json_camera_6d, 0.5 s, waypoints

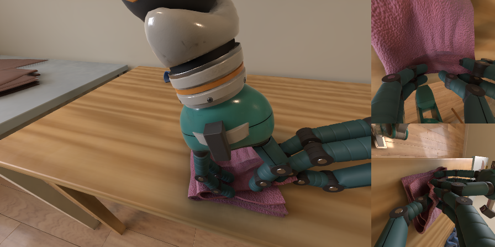R 135 63 179, -73 37 57, -63 -69 -36, 0, tips 0 -9 146, 12 5 148, -12 6 147. L 81 86 190, 39 78 49, 89 -17 -43, 19, tips 0 18 146, 12 -18 146, -12 -18 147. Base. Head 14 39. Camera 230, 0 -78 -63
{"right": {"position": [0.135, 0.063, 0.179], "rotation": [-0.254, 0.624, -0.739, -0.629, -0.687, -0.364], "gripper": 0.000, "thumb": [0.000, -0.009, 0.146], "index": [0.012, 0.005, 0.148], "middle": [-0.012, 0.006, 0.147]}, "left": {"position": [0.081, 0.086, 0.190], "rotation": [0.252, -0.601, 0.758, 0.886, -0.171, -0.430], "gripper": 0.019, "thumb": [0.000, 0.018, 0.146], "index": [0.012, -0.018, 0.146], "middle": [-0.012, -0.018, 0.147]}, "base": [0.000, 0.000, 0.000], "head": [0.249, 0.681]}

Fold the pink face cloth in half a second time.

{"right": {"position": [0.134, 0.063, 0.178], "rotation": [-0.253, 0.624, -0.739, -0.629, -0.687, -0.364], "gripper": 0.000, "thumb": [0.000, 0.004, 0.141], "index": [0.012, -0.005, 0.143], "middle": [-0.012, -0.004, 0.143]}, "left": {"position": [0.071, 0.085, 0.192], "rotation": [0.251, -0.601, 0.758, 0.888, -0.169, -0.428], "gripper": 0.021, "thumb": [0.000, 0.021, 0.145], "index": [0.012, -0.017, 0.146], "middle": [-0.012, -0.017, 0.147]}, "base": [0.000, 0.000, 0.000], "head": [0.248, 0.680]}
